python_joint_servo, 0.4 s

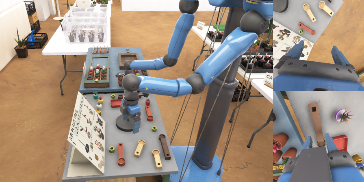R joints 49 5 74 0 -79 154, 324 -500 70, 0 0 -100, 40 92 0, 48. L joints -11 36 71 0 -107 11, 630 108 313, 0 0 -100, 0 100 0, 94. Torso joints 845. Base. Camera 1001 796 989, -42 -73 -53, -87 49 2
right.servo_j([0.863, 0.091, 1.285, 0.003, -1.376, 2.686])
right.gripper.move(0.048)
left.servo_j([-0.192, 0.637, 1.230, 0.000, -1.867, 0.192])
left.gripper.move(0.094)
torso.move(0.845)
base.move(0.000, 0.000, 0.000)

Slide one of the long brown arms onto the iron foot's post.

right.servo_j([0.862, 0.093, 1.263, 0.000, -1.352, 2.687])
left.servo_j([-0.193, 0.637, 1.230, 0.000, -1.867, 0.193])
base.move(0.000, 0.000, 0.001)
